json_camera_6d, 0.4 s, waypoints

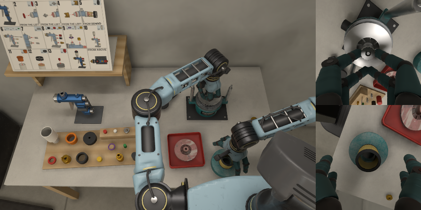R 279 201 939, 5 49 87, -48 -75 45, 112, tips 18 -73 127, 19 72 128, -19 72 128, -19 -72 128. L 211 -44 1038, 4 49 87, 52 73 -44, 20, tips 19 17 130, 19 -19 130, -19 -5 127, -19 5 126. Base. Camera 1032, -4 -49 -87
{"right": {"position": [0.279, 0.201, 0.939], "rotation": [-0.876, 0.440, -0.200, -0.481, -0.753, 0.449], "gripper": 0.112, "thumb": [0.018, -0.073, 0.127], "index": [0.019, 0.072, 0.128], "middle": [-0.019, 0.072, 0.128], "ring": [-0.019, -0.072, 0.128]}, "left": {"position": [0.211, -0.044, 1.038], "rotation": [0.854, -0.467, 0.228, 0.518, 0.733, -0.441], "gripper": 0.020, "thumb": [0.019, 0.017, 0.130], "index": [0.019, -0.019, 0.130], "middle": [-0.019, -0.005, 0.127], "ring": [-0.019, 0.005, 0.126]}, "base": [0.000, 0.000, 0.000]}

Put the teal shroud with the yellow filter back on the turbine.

{"right": {"position": [0.280, 0.228, 0.985], "rotation": [-0.876, 0.440, -0.200, -0.481, -0.753, 0.449], "gripper": 0.112, "thumb": [0.018, -0.073, 0.127], "index": [0.019, 0.073, 0.127], "middle": [-0.019, 0.072, 0.127], "ring": [-0.019, -0.072, 0.128]}, "left": {"position": [0.210, -0.044, 1.038], "rotation": [0.856, -0.465, 0.226, 0.515, 0.734, -0.443], "gripper": 0.005, "thumb": [0.018, -0.009, 0.117], "index": [0.018, 0.021, 0.104], "middle": [-0.019, 0.021, 0.108], "ring": [-0.019, -0.021, 0.107]}, "base": [0.000, 0.000, 0.000]}
